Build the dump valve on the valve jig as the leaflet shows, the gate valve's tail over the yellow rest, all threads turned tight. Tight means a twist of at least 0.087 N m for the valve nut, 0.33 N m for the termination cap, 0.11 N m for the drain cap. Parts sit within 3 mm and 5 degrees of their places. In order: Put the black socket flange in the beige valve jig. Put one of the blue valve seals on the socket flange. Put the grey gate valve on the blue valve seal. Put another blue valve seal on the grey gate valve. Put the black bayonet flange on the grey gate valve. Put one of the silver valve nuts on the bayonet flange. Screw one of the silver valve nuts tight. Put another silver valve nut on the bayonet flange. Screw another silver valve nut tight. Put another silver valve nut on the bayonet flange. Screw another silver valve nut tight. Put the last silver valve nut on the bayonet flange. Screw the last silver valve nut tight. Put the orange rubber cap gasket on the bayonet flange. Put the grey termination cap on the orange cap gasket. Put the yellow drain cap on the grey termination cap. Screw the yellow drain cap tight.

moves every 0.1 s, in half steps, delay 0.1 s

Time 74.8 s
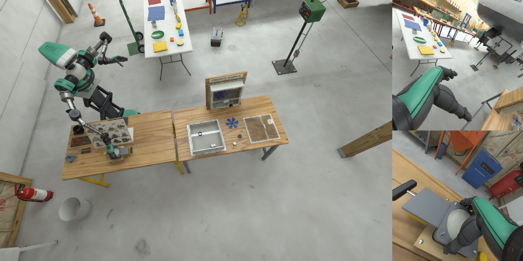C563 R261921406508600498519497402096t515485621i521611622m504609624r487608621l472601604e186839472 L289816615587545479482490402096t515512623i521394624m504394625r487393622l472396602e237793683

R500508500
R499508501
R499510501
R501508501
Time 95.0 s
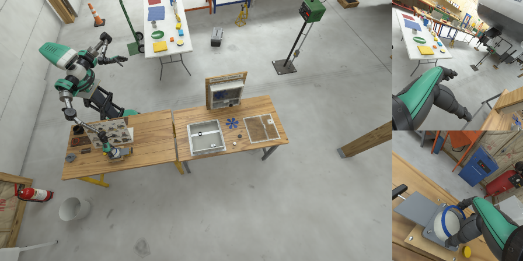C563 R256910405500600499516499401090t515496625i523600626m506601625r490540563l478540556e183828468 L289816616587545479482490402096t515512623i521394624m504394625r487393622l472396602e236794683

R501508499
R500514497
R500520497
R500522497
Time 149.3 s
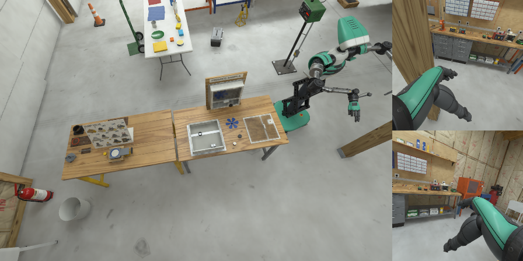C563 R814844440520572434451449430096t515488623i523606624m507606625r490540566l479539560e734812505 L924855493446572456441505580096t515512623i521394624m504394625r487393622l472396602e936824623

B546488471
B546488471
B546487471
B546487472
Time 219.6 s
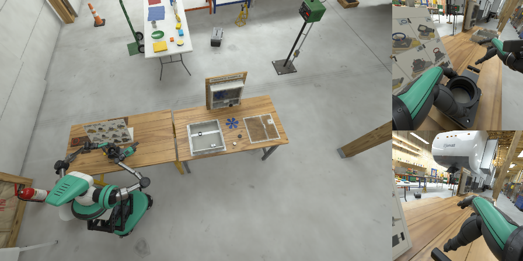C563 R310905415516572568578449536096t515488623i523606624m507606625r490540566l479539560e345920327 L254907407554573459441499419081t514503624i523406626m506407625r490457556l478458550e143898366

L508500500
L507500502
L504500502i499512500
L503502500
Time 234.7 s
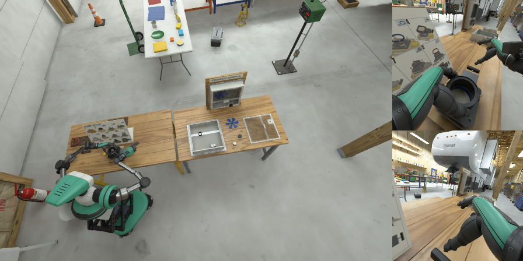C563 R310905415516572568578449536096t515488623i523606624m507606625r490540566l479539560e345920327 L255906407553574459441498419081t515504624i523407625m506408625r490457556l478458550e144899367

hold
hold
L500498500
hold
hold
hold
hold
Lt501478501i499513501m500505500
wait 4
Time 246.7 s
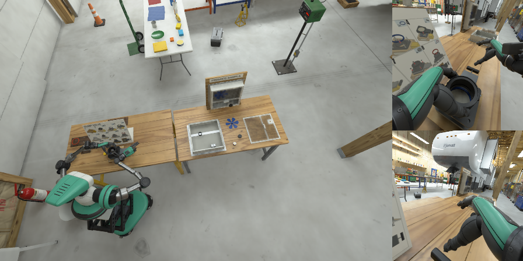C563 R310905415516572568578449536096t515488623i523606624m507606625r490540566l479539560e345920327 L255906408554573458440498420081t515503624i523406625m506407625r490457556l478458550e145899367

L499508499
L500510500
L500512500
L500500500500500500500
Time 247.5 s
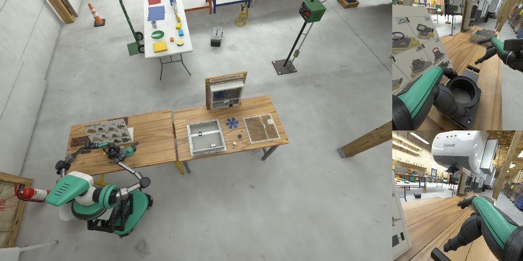C563 R310905415516572568578449536096t515488623i523606624m507606625r490540566l479539560e345920327 L254908407554573458440499420081t516504624i523407626m506408625r490457556l478458550e144900366

Lt500478501m500505500
hold
hold
hold
hold
hold
hold
hold
Lt499478501i500512500
hold
hold
L500498500500500500500
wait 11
Lt501476501i499511501m500506500
L503500500
L503502500
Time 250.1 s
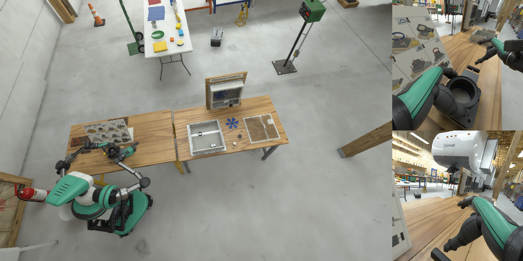C563 R310905415516572568578449536096t515488623i523606624m507606625r490540566l479539560e345920327 L254908407554573458440498420081t515504624i523406625m506408625r490457556l478458550e144900366

L501508499
L501512499
L500512500497500500500
L500510500
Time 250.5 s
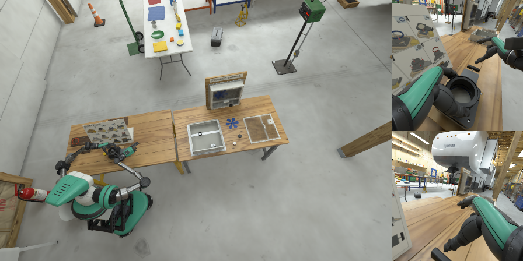C563 R310905415516572568578449536096t515488623i523606624m507606625r490540566l479539560e345920327 L254909407554573458440498420081t515503624i523406625m506407625r490457556l478458550e144901366

L500512500
L501512499
L501510499
L500506500
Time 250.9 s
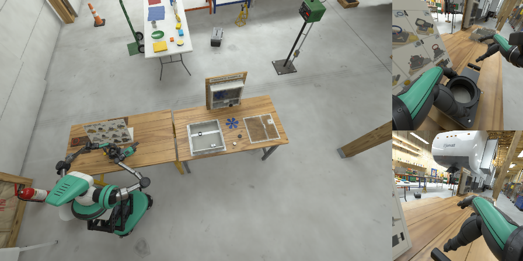C563 R310905415516572568578449536096t515488623i523606624m507606625r490540566l479539560e345920327 L254912407554573457440497420081t515503624i523406625m506407625r490457556l478458550e144902366

L500506500
hold
hold
hold
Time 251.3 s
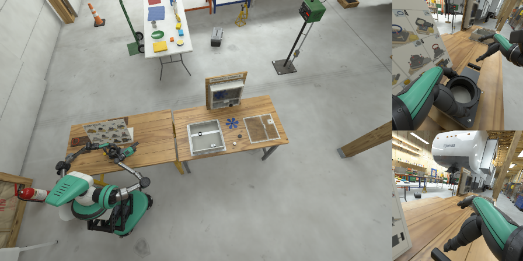C563 R310905415516572568578449536096t515488623i523606624m507606625r490540566l479539560e345920327 L254912407554572458440498420081t515503624i524406625m506407625r490457556l478458550e144902366

hold
L503504500
L504506502
L504508504
L501510504
L498510504
L496510501
L496510498
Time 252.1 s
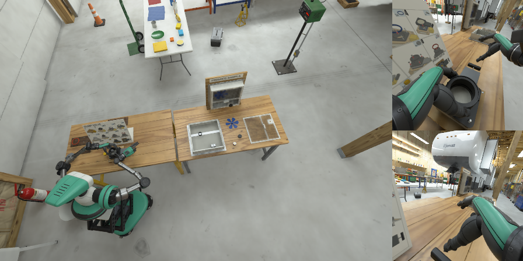C563 R310905415516572568578449536096t515488623i523606624m507606625r490540566l479539560e345920327 L254912408555572458440499420081t516504624i524407625m506408625r490457556l478458550e144903365

L497512494
L500510492t498477501
L504510493
L509512495
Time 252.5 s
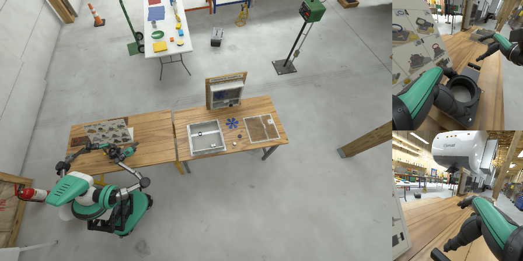C563 R310905415516572568578449536096t515488623i523606624m507606625r490540566l479539560e345920327 L254912407555572458440499420081t516502624i525405625m506406625r490457556l478458550e143903365

L510512499500502503500
L510512502
L507512504
L503512503
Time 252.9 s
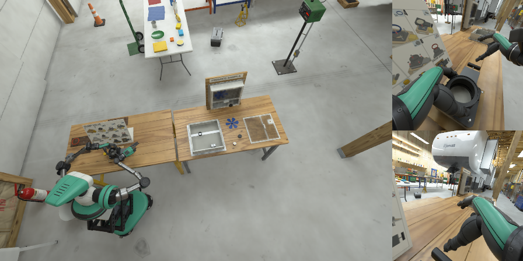C563 R310905415516572568578449536096t515488623i523606624m507606625r490540566l479539560e345920327 L254912407554573458440499420081t516503624i524406625m506407625r490457556l478458550e144903366

L501510501
L501510499
L501512499
hold
hold
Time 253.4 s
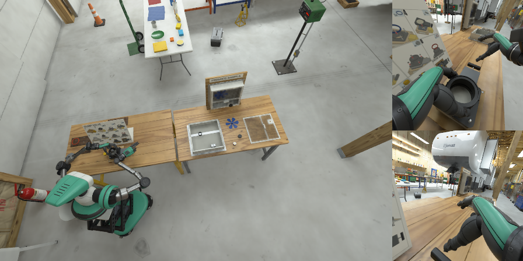C563 R310905415516572568578449536096t515488623i523606624m507606625r490540566l479539560e345920327 L254913407554573458440499420081t516504624i524407625m506408625r490457556l478458550e144903366

hold
hold
hold
hold
hold
Lt497476501i499510501m501506500
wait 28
L501500501500500500500
hold
hold
hold
L500500500500500500500
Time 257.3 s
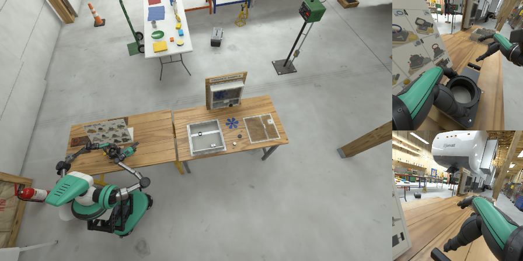C563 R310905415516572568578449536096t515488623i523606624m507606625r490540566l479539560e345920327 L254912407554573458440498420081t515504624i524407626m507407625r490457556l478458550e144903366

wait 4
L500498500500500500500
hold
hold
hold
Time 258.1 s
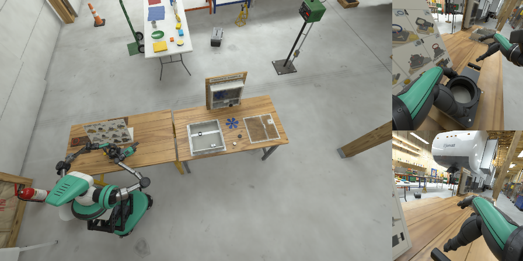C563 R310905415516572568578449536096t515488623i523606624m507606625r490540566l479539560e345920327 L254912407554573458440498420081t514503624i524406626m507407625r490457556l478458550e144902366

L500502500t500486501i500507500m500504500
L503510500t500498500i500501500m500501500
L503514500500502500500t500501500i500499500m500499500
Lt499501500i500498500m500498500
Lt499501500i500498500m500498500
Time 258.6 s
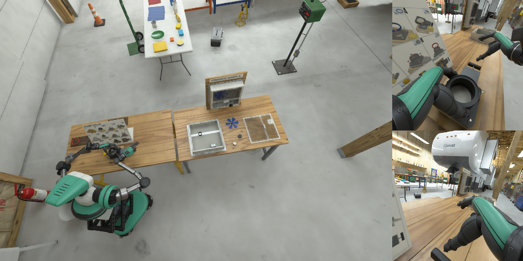C563 R310905415516572568578449536096t515488623i523606624m507606625r490540566l479539560e345920327 L254914407554572457440498420085t515505624i525405625m507406625r490457556l478458550e144903365

Lt500502500i500497500m500497500
Lt500505499i499494500m500491500r500501502l500501502
Lt501506499i499496500r500501504l500501503
Lt501503500r500502507l501502506
Lt501500501i500498500l501501503
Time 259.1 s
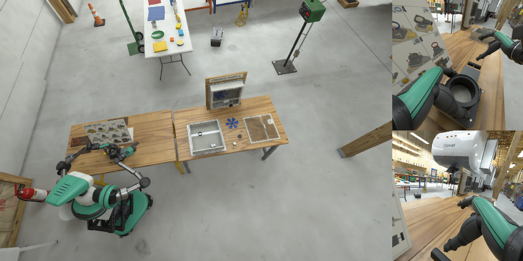C563 R310905415516572568578449536096t515488623i523606624m507606625r490540566l479539560e345920327 L254914407554572457440498420096t515511623i524399625m506399625r490458559l478459553e144903365

Lt500498501i500497500m500497500r500500504
Lm500497500r500500502l501501503
Lm500496500r500500502l501502503
hold
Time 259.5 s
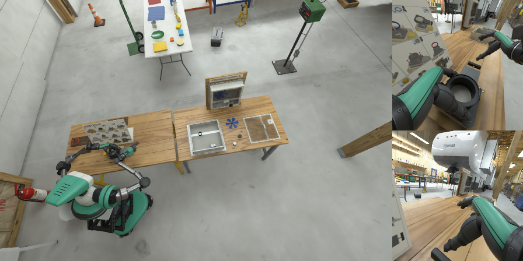C563 R310905415516572568578449536096t515488623i523606624m507606625r490540566l479539560e345920327 L254914407554572457440498420096t515511623i524397625m506398626r490459565l479461558e144903365

Lt500498501r500500502l500500502
Lr500501501
Lm500496499
hold
L501498499t500498501m501495499
L501490499
L497478503503496500500i500499499
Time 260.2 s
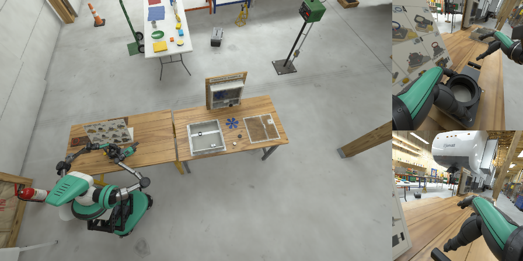C563 R310905415516572568578449536096t515488623i523606624m507606625r490540566l479539560e345920327 L254914407554573457440498420096t515511624i524397625m506396625r490460566l479461560e144903365

L489460505506488500500t501498501
L473452509508472500500m500499500
L452450516514452500500t501500500m500503500
L433452522521432502500t500501500
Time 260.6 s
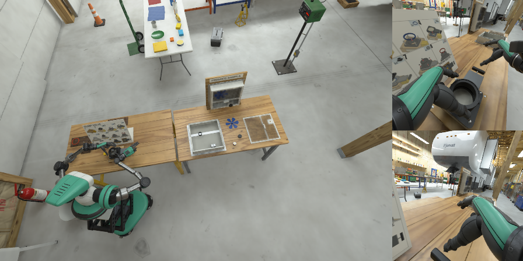C563 R310905415515572568578449536096t515488623i523606624m507606625r490540566l479539560e345920327 L251906409559574469452501412096t515509624i523400626m507393625r490460566l479461560e141900364

L421460528528418504500
L416466530532410508500
L414470535532406511500
L411468540531404515500e522484523
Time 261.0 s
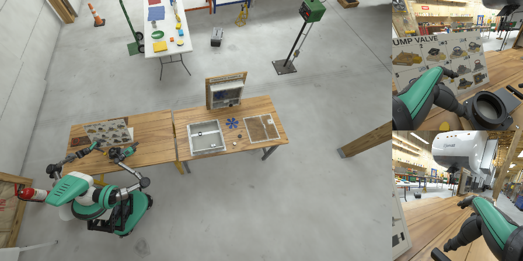C563 R310905415516572568578449536096t515488623i523606624m507606625r490540566l479539560e345920327 L234898417560578521508520402096t515510624i523400626m507396625r490460566l479461560e130894357

L407470544529408519500e537482536
L405468546525416520500e540482536
L410472544518430519500e532484528
L423476538512448516500
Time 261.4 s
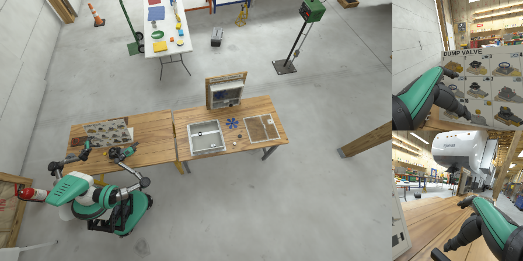C563 R310905415516572568578449536096t515488623i523606624m507606625r490540566l479539560e345920327 L213891428524574563559540430096t515510624i523400626m507396625r490460566l479461560e135891362

L444484528505468511500
L467490518501484507500
L486496508
hold
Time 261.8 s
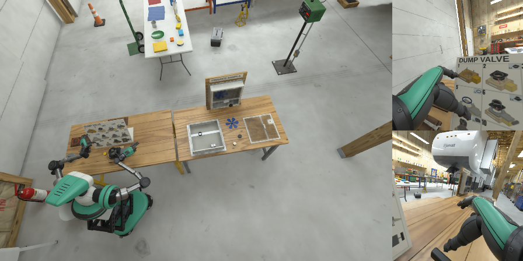C563 R310905415516572568578449536096t515488623i523606624m507606625r490540566l479539560e345920327 L202888433506572569569547444096t515510624i523400626m507396625r490460566l479461560e137889364

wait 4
L499500499
hold
hold
hold
L500500500500498500500
hold
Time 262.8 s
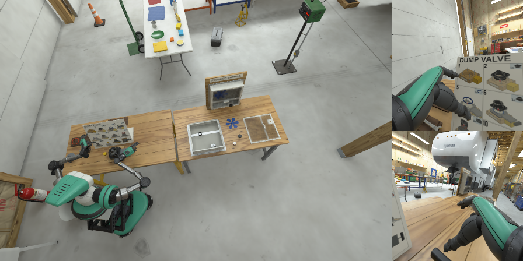C563 R310905415516572568578449536096t515488623i523606624m507606625r490540566l479539560e345920327 L202888433506572569569547445096t515510624i523400626m507396625r490460566l479461560e137889364

hold
hold
hold
R504486499
R511468500
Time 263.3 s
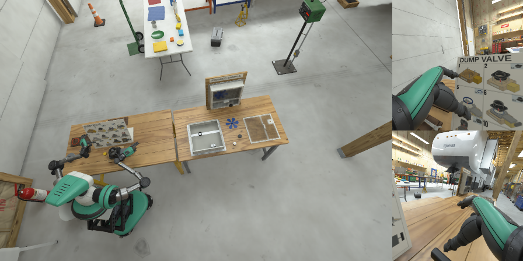C563 R310905415516572567578449536096t515488623i523606624m507606625r490540566l479539560e345920327 L202889433505572569569547445096t515510624i523400626m507396625r490460566l479461560e138889364

R521440502500502500500
R531416504499504499500
R540390504500508497500e501454535
R547378503500510497500e500442541
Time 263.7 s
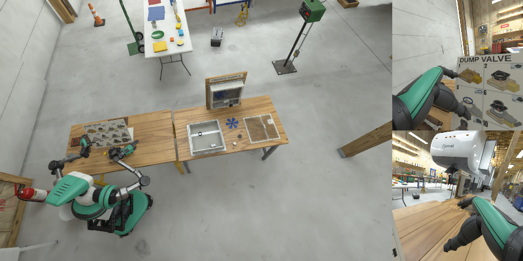C563 R315892416517572567579449535096t515488623i523606624m507606625r490540566l479539560e345916330 L202888433505572569569547445096t515510624i523400626m507396625r490460566l479461560e138889364

R549370503500508497500e498438541
R548374504499508496500e493436539
R542384504500508497500e491438534
R535400502500506497500e492444527
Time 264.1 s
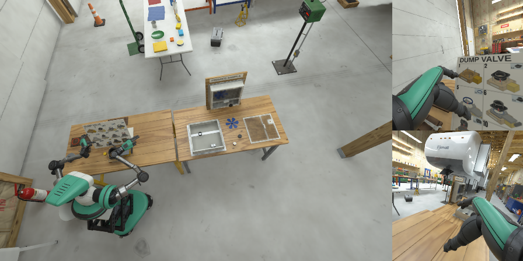C563 R325865417523572565579447530096t515488623i523606624m507606625r490540566l479539560e345904338 L202888433505572569569547445096t515510624i523400626m507396625r490460566l479461560e138889364

R527428502
R517456500
R508478500
hold
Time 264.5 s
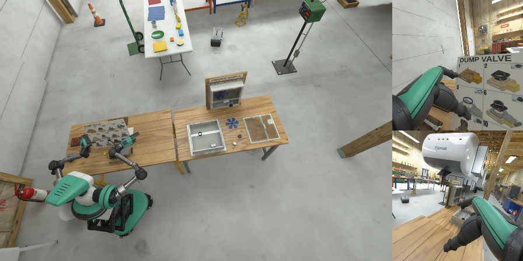C563 R330852417525572564580447529096t515488623i523606624m507606625r490540566l479539560e343895343 L202889433505572569569547445096t515510624i523400626m507396625r490460566l479461560e138889364

hold
hold
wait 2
B500499501
B498492510
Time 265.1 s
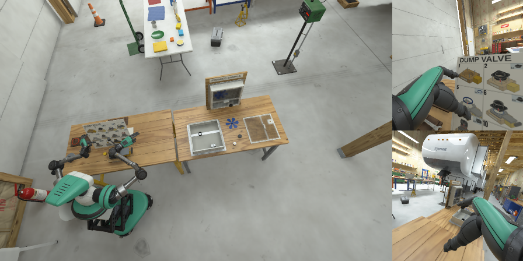C563 R331852417525572565579446529096t515488623i523606624m507606625r490540566l479539560e343894343 L202889433505572569569547445096t515510624i523400626m507396625r490460566l479461560e138889364

B496480524
B495467540
B494458551
B493452557
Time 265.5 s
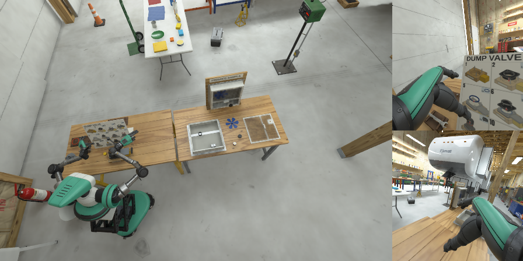C563 R328852422520572567577446535096t515488623i523606624m507606625r490540566l479539560e346894347 L198889427500572569573547451096t515510624i523400626m507396625r490460566l479461560e140889355

B493452558
B493456554
B494464545
B496475530
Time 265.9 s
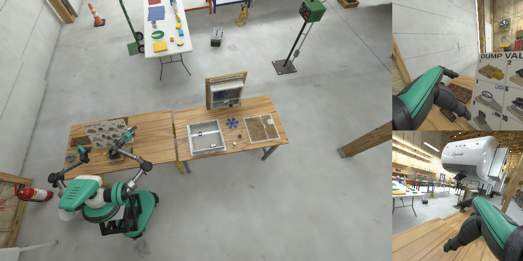C563 R324852431509572569570447547096t515488623i523606624m507606625r490540566l479539560e353894360 L195888415489572568580547463096t515510624i523400626m507396625r490460566l479461560e147889335

B498489514
hold
hold
hold
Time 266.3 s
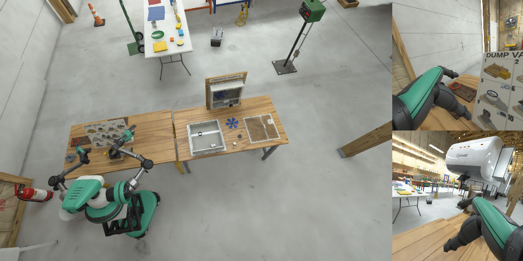C563 R321852433506572569568446550096t515488623i523606624m507606625r490540566l479539560e354894365 L193889412486573567582547466096t515510624i523400626m507396625r490460566l479461560e151889328

hold
hold
hold
hold
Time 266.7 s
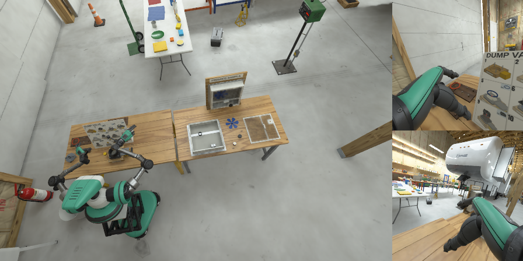C563 R322852433506572569568447550096t515488623i523606624m507606625r490540566l479539560e354894365 L194888412486572567582547466096t515510624i523400626m507396625r490460566l479461560e151889328

hold
hold
hold
Li500496499
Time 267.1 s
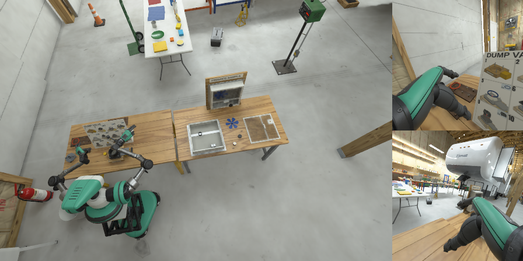C563 R321852433506572569568446550096t515488623i523606624m507606625r490540566l479539560e354894365 L193888412486572567582547466096t515510624i523400626m507396625r490460566l479461560e151889328

Lt500501500i499496499m499511500
Li496495498m498534493
Lt500502499i493497498m498553471
Lt500502499i493498498m500548455
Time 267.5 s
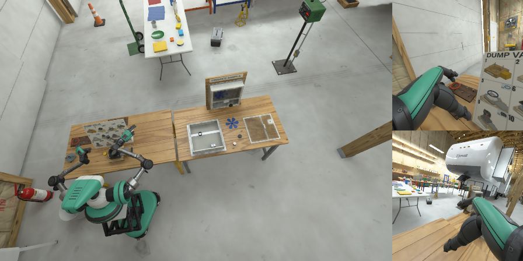C563 R321852433506572569568446550096t515488623i523606624m507606625r490540566l479539560e354894365 L193889412486572567582547466081t515510624i520397625m506430617r490460566l479461560e151889328

Li498497499m499527459
Li498494498m500508478
Li499495498m501502491
Li498498499
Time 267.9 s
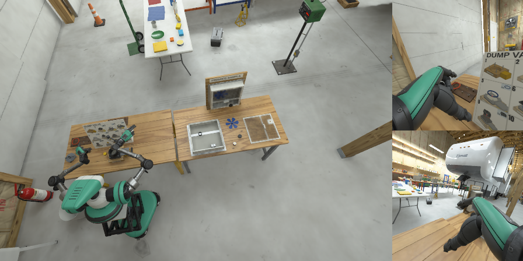C563 R321852433506572569568446550096t515488623i523606624m507606625r490540566l479539560e354894365 L193889412486572567582547466071t515512623i517395624m505456577r490460566l479461560e151889328

hold
hold
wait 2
L490504507500500503500t500490502i500504501
L474510516498500504500t500484501i500510501
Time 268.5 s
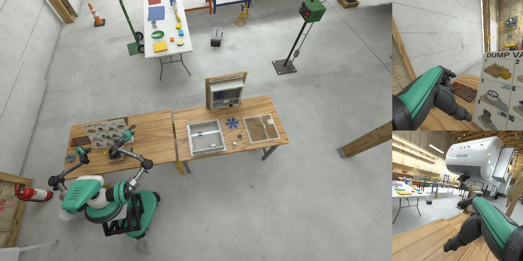C563 R321852433506572569568446550096t515488623i523606624m507606625r490540566l479539560e354894365 L193889412486572568581547466070t515512623i515396624m506457575r490460566l479461560e151889328

L450518531497502508500t500484498i500512501
L430524545494504511500t500487493
L411534557486510511500t500488485i500509491
L398542567476516509500t501490485i500510486e478496466
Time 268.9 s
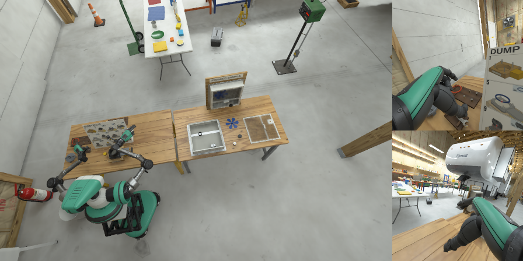C563 R321852433506572569568446550096t515488623i523606624m507606625r490540566l479539560e354894365 L179894422483575564577551461041t515490617i515411625m506457575r490460566l479461560e147890323

L394550568465522501500t501490489i501511483e484490474
L397558565454528489500t501488495i501509489
L408572560445530480500t500492498i501510495
L421582553445526475500i501510499
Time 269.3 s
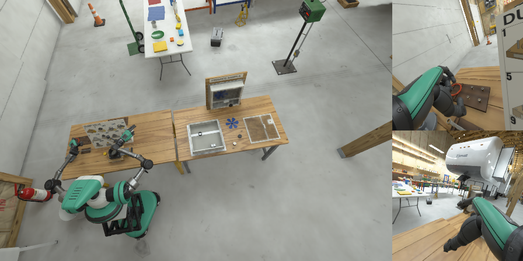C563 R321852432506572569568446550096t515488623i523606624m507606625r490540566l479539560e354894365 L161905433494590543570535438023t516479607i516424608m506457575r490460566l479461560e145889320

L439586544455520476500t501500500i501505500
L457582533466516482500t500501500i500505500
L474564519479510490500
L486542508489504494500t500497500i500502500
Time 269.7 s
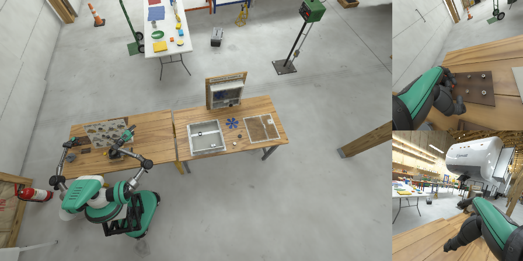C563 R321852433506572569568446550096t515488623i523606624m507606625r490540566l479539560e354894365 L149924441512598513563502422017t517477606i517433608m506457575r490460566l479461560e153891331

L494520503
Lt500499500i500502499m500500499
Lt501498499i501505498m500500498r500499499l500500499
Lt500501500i500501500m500499500r500499500l501500500
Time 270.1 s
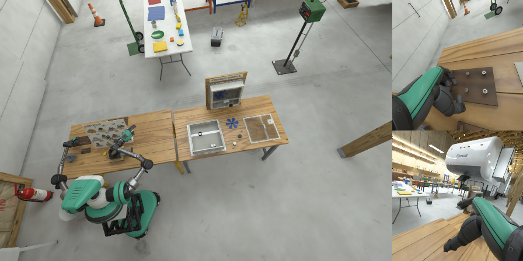C563 R321852433506572569568446550096t515488623i523606624m507606625r490540566l479539560e354894365 L149927441514598511563500422014t517475606i517435607m506457574r490460566l479461559e154891332

Lt500497499i500502499m500499500r500500499l500500499
Lt500499501i499498501m500500501r500500501l500500501
Lt500499500i500498500
Lr500500501
Li500499500
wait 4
L504500502
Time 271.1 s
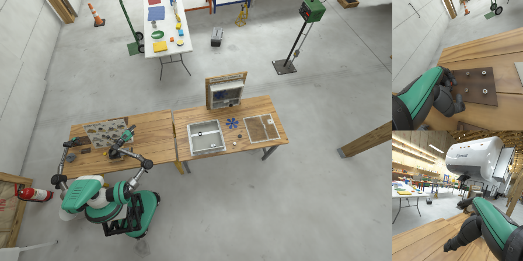C563 R321852433506572569568446550096t515488623i523606624m507606625r490540566l479539560e354894365 L149927441513598511563500422013t517473606i517433608m506457574r490460566l478461560e154892332

L508504506
L511510509500498500500
L510514510
L510518507500498500500
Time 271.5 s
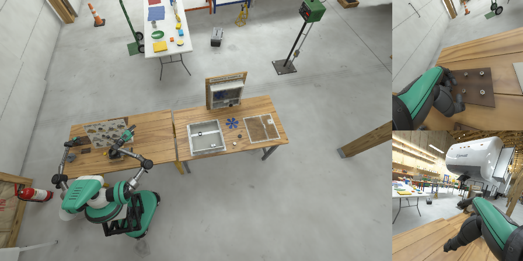C563 R321852433506572569568446550096t515488623i523606624m507606625r490540566l479539560e354894365 L150928442513598511563500423013t517473606i517433608m506457574r490460566l478461560e155892333

L508522506
L503524503
L501520501e500500500
L500514500
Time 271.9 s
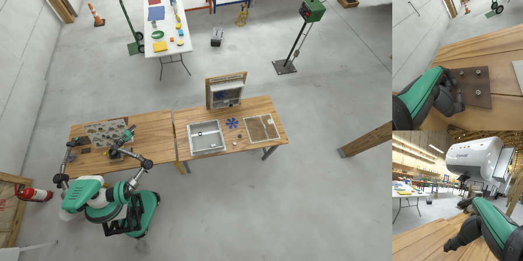C563 R321852433506572569568446550096t515488623i523606624m507606625r490540566l479539560e354894365 L151933444513599511564500423013t517473606i517433608m506457574r490460566l478461560e156894334

L500506500
hold
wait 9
Lt500497500i500503500
Lt500495500i500505500
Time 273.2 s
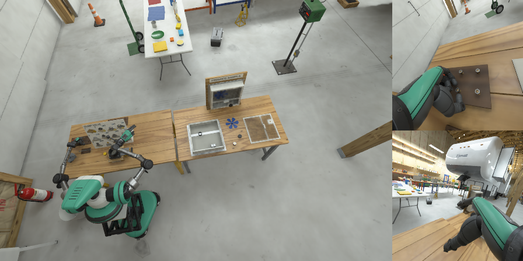C563 R321852433506572569568446550096t515488623i523606624m507606625r490540566l479539560e354894365 L151935444513598511564500423013t517473606i517433608m506457574r490460566l478461560e156893334

hold
Li501505500
Li501505500
Lt500499500i500505500
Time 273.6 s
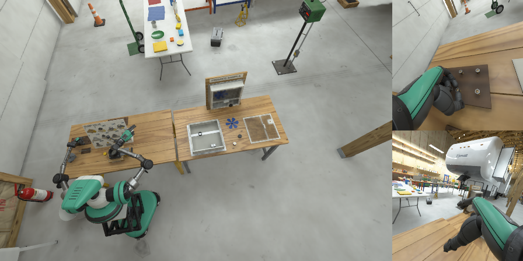C563 R321852433506572569568446550096t515488623i523606624m507606625r490540566l479539560e354894365 L151935444513598511564500423005t517468606i518439608m506457574r490460566l478461560e156893334

Lt500498500i500505500
Lt500497500i500505500
Lt501496500i501505500
Lt500501500i500501499
